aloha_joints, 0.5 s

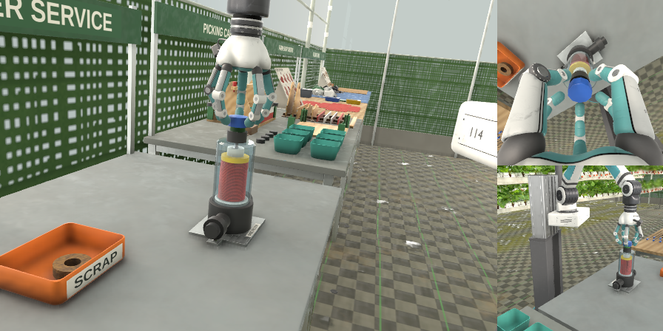R joints 38 26 105 0 49 167, 471 -319 235, 0 0 -100, -91 43 0, 57, tips 0 -36 146, 34 -11 146, 21 30 146, -22 29 146, -34 -12 146. Torso joints 716. Base. Camera 545 454 353, -13 -96 -27, -99 11 9
[0.662, 0.449, 1.840, 0.000, 0.850, 2.919, 0.36, 0.000, -0.036, 0.146, 0.034, -0.011, 0.146, 0.021, 0.030, 0.146, -0.022, 0.029, 0.146, -0.034, -0.012, 0.146, 0.716, 0.000, 0.000, 0.000]

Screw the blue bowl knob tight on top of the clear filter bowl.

[0.661, 0.449, 1.840, 0.000, 0.852, 2.433, 0.36, 0.000, -0.036, 0.146, 0.035, -0.011, 0.146, 0.021, 0.029, 0.146, -0.021, 0.029, 0.147, -0.035, -0.012, 0.146, 0.716, 0.000, 0.000, 0.000]
